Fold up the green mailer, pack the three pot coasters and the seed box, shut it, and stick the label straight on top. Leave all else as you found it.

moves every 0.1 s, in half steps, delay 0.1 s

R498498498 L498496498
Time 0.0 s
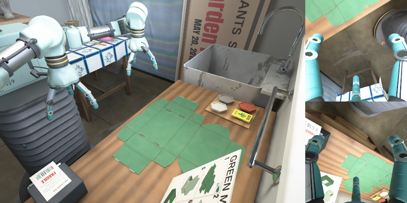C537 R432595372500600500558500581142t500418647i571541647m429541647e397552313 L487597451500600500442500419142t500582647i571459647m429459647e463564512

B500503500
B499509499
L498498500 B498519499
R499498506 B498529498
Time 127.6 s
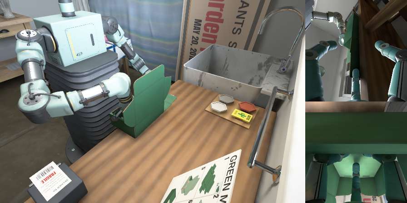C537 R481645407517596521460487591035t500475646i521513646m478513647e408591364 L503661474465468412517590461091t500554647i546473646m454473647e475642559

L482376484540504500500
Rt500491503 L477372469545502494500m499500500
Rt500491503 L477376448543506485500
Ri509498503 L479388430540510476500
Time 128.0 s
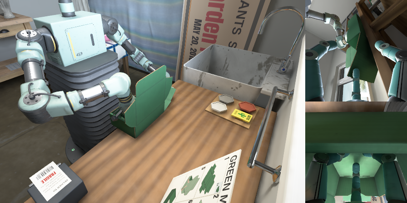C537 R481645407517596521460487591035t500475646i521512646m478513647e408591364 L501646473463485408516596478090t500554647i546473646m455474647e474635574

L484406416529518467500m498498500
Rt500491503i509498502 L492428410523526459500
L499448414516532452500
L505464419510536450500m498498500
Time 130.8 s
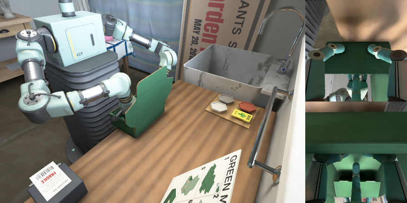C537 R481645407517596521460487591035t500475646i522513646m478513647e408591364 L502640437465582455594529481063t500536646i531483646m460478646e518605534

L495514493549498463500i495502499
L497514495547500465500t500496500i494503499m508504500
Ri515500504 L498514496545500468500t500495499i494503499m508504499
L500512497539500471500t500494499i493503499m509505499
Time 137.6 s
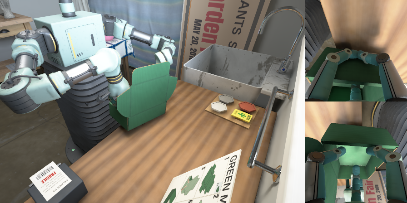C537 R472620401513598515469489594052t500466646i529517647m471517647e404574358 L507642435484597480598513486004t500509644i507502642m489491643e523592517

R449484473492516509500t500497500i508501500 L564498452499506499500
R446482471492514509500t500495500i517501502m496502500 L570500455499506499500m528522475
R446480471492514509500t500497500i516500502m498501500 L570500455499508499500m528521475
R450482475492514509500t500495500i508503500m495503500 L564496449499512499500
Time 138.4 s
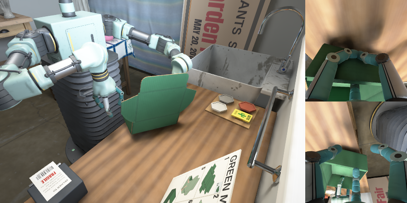C537 R458616393507600506484495599072t500456646i538522647m462522647e394568354 L526643420482597482596514476003t500508644i507502642m491489643e520586500

R453484474492516509500i503502500 L536506468499512499500t500482488i476510481m521516483
R452484476492516509500t500495500i505503500m495503500 L522508482t500494497i491504495m508506496
R455484479493514507500i503502500m497502500 Lt500501500i501500500m499500500
R466488484495510506500 Lt500501500i502499500m498499500
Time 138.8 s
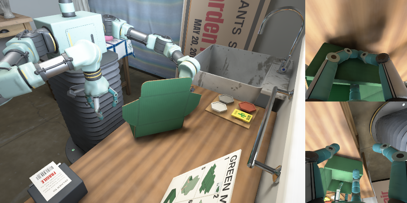C537 R451614389503600502492498600081t500452646i542524647m458524647e389565353 L532643415481597483594513470005t500509644i507502642m491489644e517583491

R480492490 Lt500502499i502498500m498499499
Lt500503499i503498500m497499499
L499492501t500504500i505495501m495500500
L499466501t500511502i513488503m487497502
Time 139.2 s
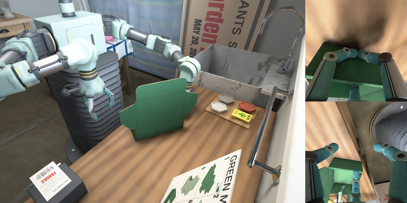C537 R447613387500600500496500600085t500449646i544525647m456525647e386564353 L532644414481597483594513470012t500513644i510501643m487486644e517583490

L499434501t500508502i510488503m489499502
L499400504t500510502i509490503m491499502
L496382510t500507501i505494502
L487390526501494499500t500507501i505496501
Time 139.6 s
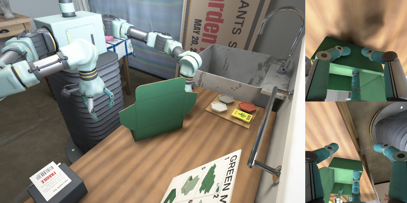C537 R447613386500600500496500600085t500449646i544525647m456525647e386564352 L532635414481597483594513470035t500524646i522488646m476485646e518579490

L476410548505488497500t500505500i504497500m498499500
L463438572510480495500t500506500i505497500m496498500e527484569
L456458592511474494500t500504500i503498500m497499500e529496585
L449470602512472492500t500507500i506496500m494497500
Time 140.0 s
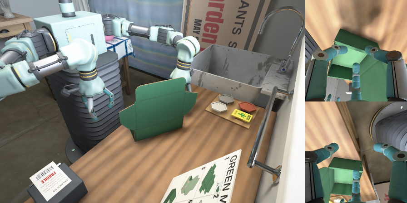C537 R447613386500600500496500600085t500449646i544525647m456525647e386564353 L530623419483597484596512474045t500531647i526485646m474485646e521571497

L448476607512470492500t500504500i504498500m497498500
L447476608515470492500t500507500i507496500m493496500
L447476608515470492500t500503500i503498500m497498500
L447476608515470492500t500507500i507496500m493496500
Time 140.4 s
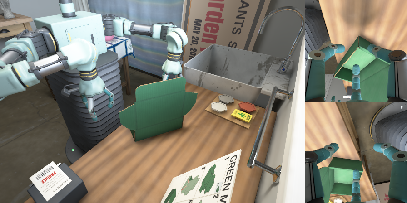C537 R447613387500600500496500600085t500449646i544525647m456525647e386564353 L522618436490599489599509492060t500538647i533481647m467481646e525571511

L446478610514470494500t500503500i503498500m497498500
L447478608514470494500t500508500i507496500m493496500
L448478607514470494500t500503500i503498500m497498500
L452478599514472494500t500508500i507496500m493496500
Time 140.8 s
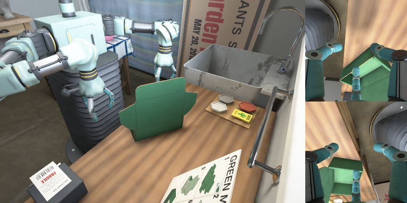C537 R447613387500600500496500600085t500449646i544525647m456525647e386564353 L514615452496600495600505508073t500545647i538478647m462478646e527569522

L457482588511476494500
L470486561510482495500
L481492537505490497500
hold
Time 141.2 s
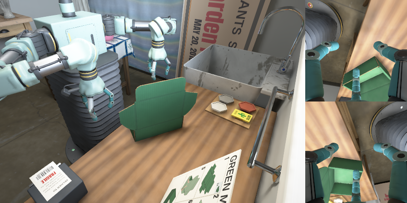C537 R447613387500600500496500600085t500449646i544525647m456525647e386564353 L509613464500600500598500520085t500551647i544475647m456475646e527567531

hold
hold
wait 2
B501502494
B502506485
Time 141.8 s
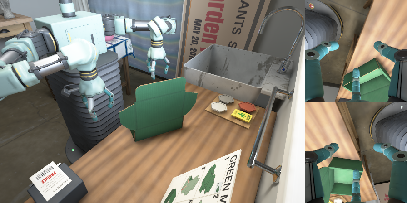C537 R447613387500600500496500600085t500449646i544525647m456525647e386564353 L508613466500600501598500521086t500551647i544475647m456475646e527567532

L500498500 B503511472
B504516461
B505521450
B507524441
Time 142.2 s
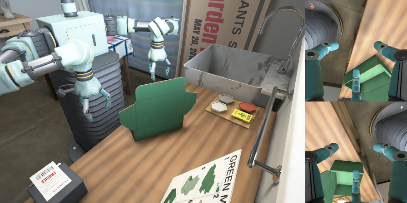C537 R444613385500600500501500600085t500449646i544525647m456525647e380564356 L509613461500600501599500516086t500551647i544475647m456475646e533567525

B508527433
B509530426
B509532420
B510533417
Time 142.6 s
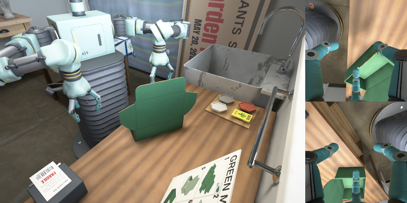C537 R432613385500600500521500598085t500449646i544525647m456525647e365564367 L511613446500600501600500496086t500551647i544475647m456475646e545567505

B511533415
B511534415
R499498502 B511533417
B510532421
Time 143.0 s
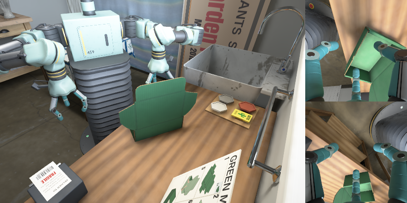C537 R418613387500600500543500590085t500449646i544525647m456525647e348564385 L509613428500600501596500473086t500551647i544475647m456475646e556567477

B509530426
B508527432
B507524440
B506520449
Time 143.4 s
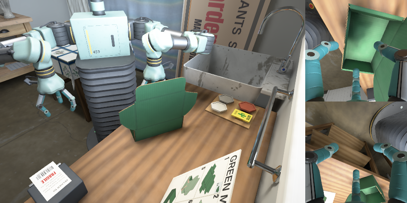C537 R406613391500600500561500579085t500449646i544525647m456525647e338564404 L504613412500600501588500453086t500551647i544475647m456475646e560567450

B504516459
B503511471
B502507483
hold
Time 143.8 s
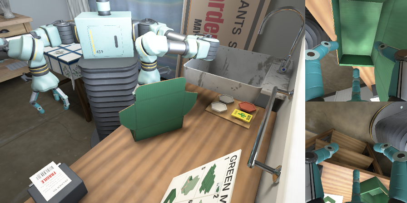C537 R400613394500600500571500571085t500449646i544525647m456525647e333564416 L499613403500600501582500443086t500551647i544475647m456475646e560567434

hold
hold
hold
hold
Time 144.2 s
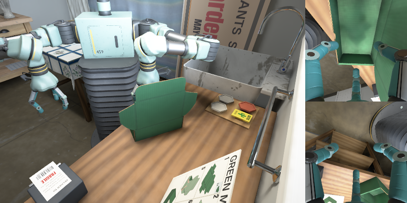C537 R399613395500600500571500570085t500449646i544525647m456525647e333564417 L498613403500600500581500442086t500551647i544475647m456475646e560567433

hold
E505500
E525501
E556504
E592507
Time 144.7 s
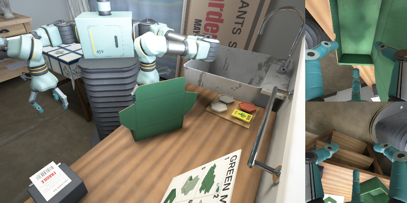C537 R399613395500600500571500570085t500449646i544525647m456525647e333564417 L498613403500600500581500442086t500551647i544475647m456475646e560567433

E621509
E638510
E640510
E625509
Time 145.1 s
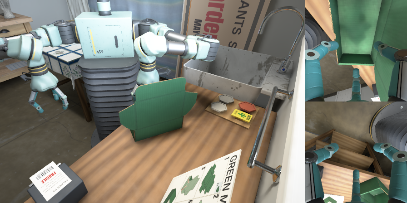C537 R399613395500600500571500570085t500449646i544525647m456525647e333564417 L499613403500600500581500442086t500551647i544475647m456475646e560567433

E596507
E559504
hold
hold
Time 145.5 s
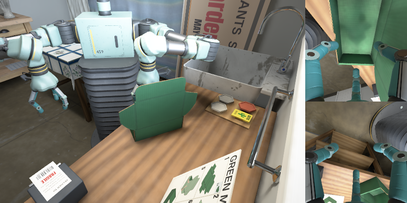C537 R399613395500600500571500570085t500449646i544525647m456525647e333564417 L499613403500600500581500442086t500551647i544475647m456475646e560567433

hold
hold
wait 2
L523502516500496500500
L550506530500492500500
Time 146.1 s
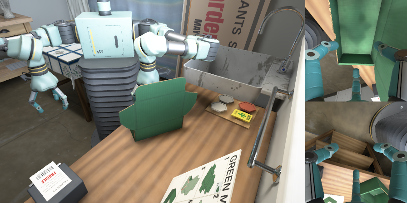C537 R399613395500600500571500570085t500449646i544525647m456525647e333564417 L499613403500600500581500442086t500551647i544475647m456475646e560567433

L584512550500488500500
L609516565500484500500
L630520579500482500500
L641522585500480500500
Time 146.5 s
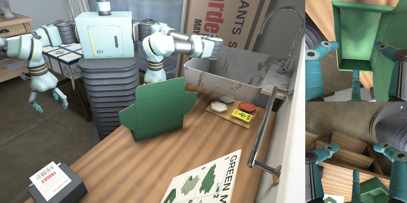C537 R399613395500600500571500570085t500449646i544525647m456525647e333564417 L506614407500600500584500445086t500551647i544475647m456475646e568568442

L648522587500480500500
L652522585500478500500t500501500i501499500m499499500
L655520577500478500500
L660520567500478500500
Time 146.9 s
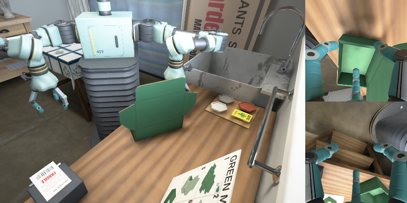C537 R399613395500600500571500570085t500449646i544525647m456525647e333564417 L529618420500600500589500455086t500551647i544475647m456475646e582569466

L665516552500478500500
L670514536499478499500t500501500i501499500m499500500
L672514521500478497500
L671520508500478497500
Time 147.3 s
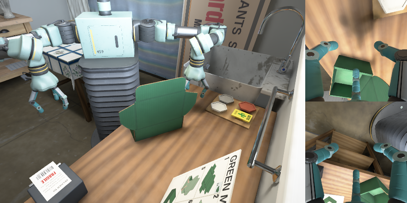C537 R399613395500600500571500570085t500449646i544525647m456525647e333564417 L554621428499600500594501465088t500552647i545474647m455474646e587567490

L660534502500478497500
L643548499499480499500
L616556499499482499500
L588554501499486499500
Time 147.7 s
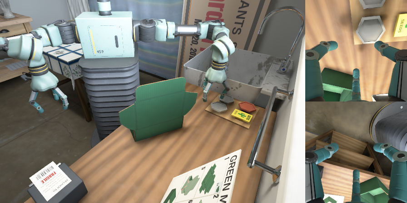C537 R399613395500600500571500570085t500449646i544525647m456525647e333564417 L576625429499600500597501475089t500552647i545473647m455474646e588565499

L554538502
L527522502
hold
L501500501
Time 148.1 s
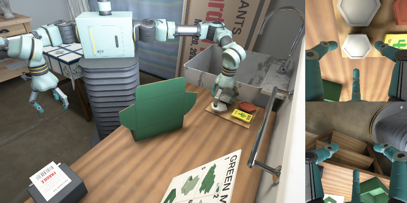C537 R399613395500600500571500570085t500449646i544525647m456525647e333564417 L590633429499600500598501482089t500552647i545473647m455474646e588566499

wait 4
L496496501
hold
hold
L497496500
hold
hold
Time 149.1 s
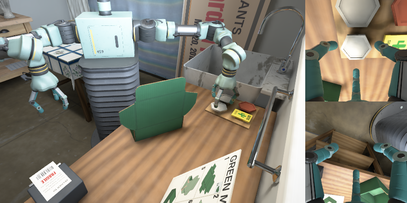C537 R399613395500600500571500570085t500449646i544525647m456525647e333564417 L590633429500600500598500482089t500552647i545473647m455474646e587566499

L496512501500498500500
L496526501i500501500
L494538503
L497540503t500499500i499501500m501500500
L497538503t500495500i494503500m506503500
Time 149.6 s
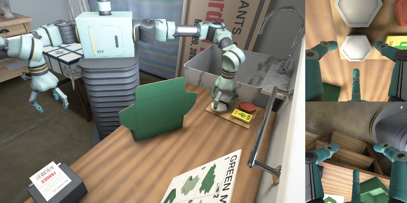C537 R399613395500600500571500570085t500449646i544525647m456525647e333564417 L589636429500600500599500483089t500552647i545474647m455474646e588567498

L499534501t500499500i499500500m501500500
L499522501
L499512501t500501500m498499500
hold
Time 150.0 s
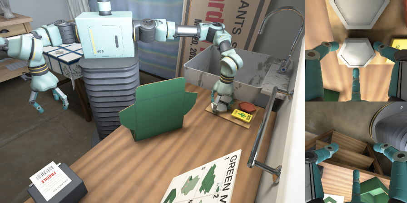C537 R399613395500600500571500570085t500449646i544525647m456525647e333564417 L589642428500600500599500483083t500550647i543475647m457475646e587568498

Lt500496500i496502500m504502500
Lt500488500i490506500m511506500
Lt500488500i490506500
Lt500499500i499501500m501501500
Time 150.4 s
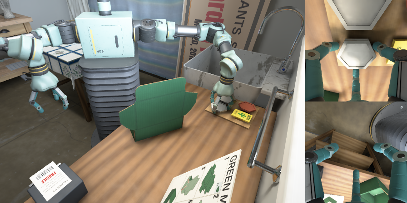C537 R399613395500600500571500570085t500449646i544525647m456525647e333564417 L589643428500600500599500483082t500549647i542475647m458476646e587568497

Lt500497499i494504499m505503499
Lt500492498i487508497m511507497
Lt500489498i485509497m514508497
Lt500490498m513507497
Li487508497
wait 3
L499494501
L499482501
L499466501
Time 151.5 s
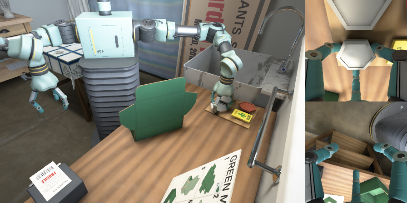C537 R399613395500600500571500570085t500449646i544525647m456525647e333564417 L589643429500600500599500483071t500544647i538478647m463479646e587568497

L497450503
L497442503
L497452503
hold
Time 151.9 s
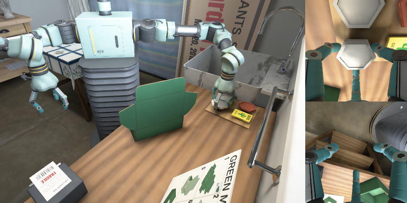C537 R399613395500600500571500570085t500449646i544525647m456525647e333564417 L589637429500600500599500483071t500544647i538478647m463479646e587567499

L499484501
hold
hold
hold
L486470502500504500500
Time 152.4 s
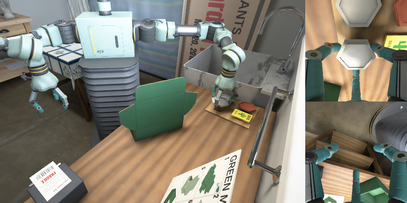C537 R399613395500600500571500570085t500449646i544525647m456525647e333564417 L589634429500600500599500483071t500544647i538478647m463479646e588566499

L470446503500508500500i487509497
L440426503500514500500
L412424505500518500500
L378440506500522500500
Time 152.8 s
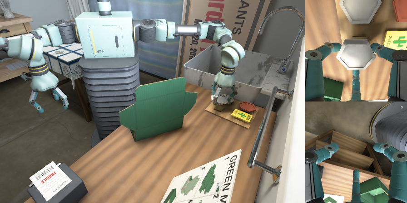C537 R399613395500600500571500570085t500449646i544525647m456525647e333564417 L587631429500600500598500481071t500544647i538478647m463479646e588566499

L353458505500524500500
L334476501500524500500
L326486495500526500500e497514421
L324492480500526500500e490518389
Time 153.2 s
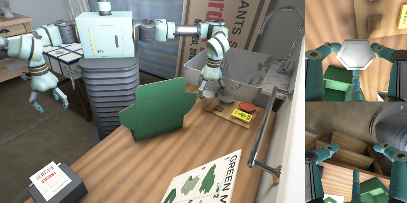C537 R399613395500600500571500570085t500449646i544525647m456525647e333564417 L567622429500600500595500469071t500544647i538478647m463479646e587566497

L326494468500526500500e479520362
L331498449500526500500e467524340
L336498434500526500500e449526324
L339500423500526500500e431524316
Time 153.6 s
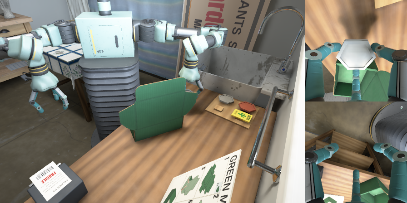C537 R399613395500600500571500570085t500449646i544525647m456525647e333564417 L541621425500600500590500456071t500544647i538478647m463479646e585569479

L343502416501526501500e419518321
L352504416500524500500
L364510424500522500500
L392528439499518501500
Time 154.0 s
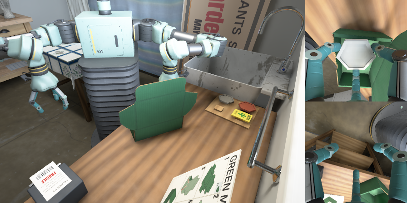C537 R399613395500600500571500570085t500449646i544525647m456525647e333564417 L521622414500600500584500446071t500544647i538478647m463479646e575572453

L421554456499512501500
L454580474
L476596489
L492592497
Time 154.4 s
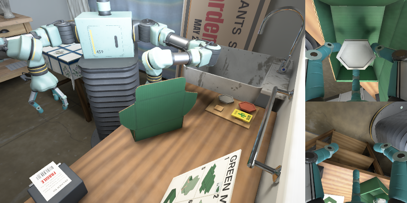C537 R399613395500600500571500570085t500449646i544525647m456525647e333564417 L504628404500600500579500439071t500544647i538478647m463479646e565576439

L499580501
L500562503
L500546503t500492499i490507498m509505499
L500530503t500497500i497502500m503502500
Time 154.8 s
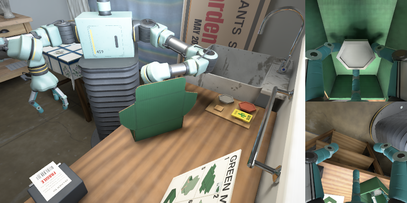C537 R399613395500600500571500570085t500449646i544525647m456525647e333564417 L503642403500600500579500438071t500544647i538478647m463479646e563584439

Lt500501500i501500500m499500500
Lt500502500i502499500m498499500
Lt500503500i503498500m497498500
Lt500504500i504498500m497498500
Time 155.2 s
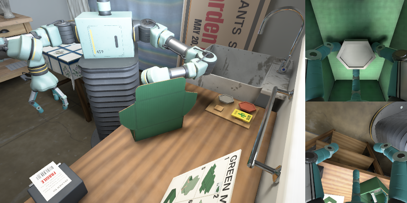C537 R399613395500600500571500570085t500449646i544525647m456525647e333564417 L503645403500600500579500438075t500546647i540477647m461478646e563586440

Lt500505500i506496500m495497500
Li506496500m495497500
Li506496500m495497500
Lm496498500
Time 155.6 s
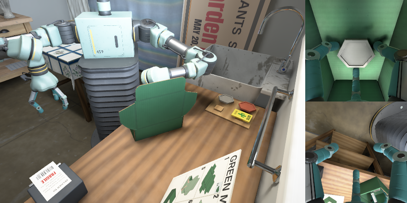C537 R399613395500600500571500570085t500449646i544525647m456525647e333564417 L503646403500600500579500438084t500551647i543475646m458475646e563586440

hold
hold
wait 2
L499494501m499500501
L499472501i500500501
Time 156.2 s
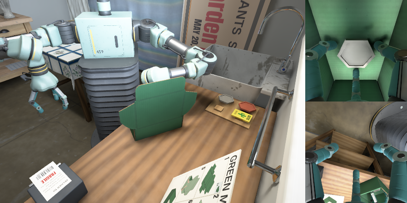C537 R399613395500600500571500570085t500449646i544525647m456525647e333564417 L503646404500600500579500438089t500551647i547473646m455474646e563586440

L499442501
L500404500i498502500m501500500
L503382503
L517382512500498500500m502501500
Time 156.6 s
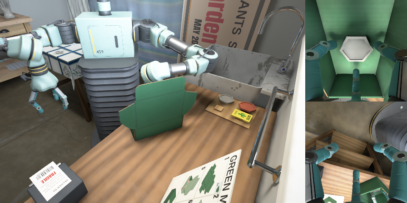C537 R399613395500600500571500570085t500449646i544525647m456525647e333564417 L503640404500600500579500438090t500551647i547473647m454473647e564583439

L536400524500496500500
L569432545500490500500i499500500
L599458563500486500500
L624478579500482500500
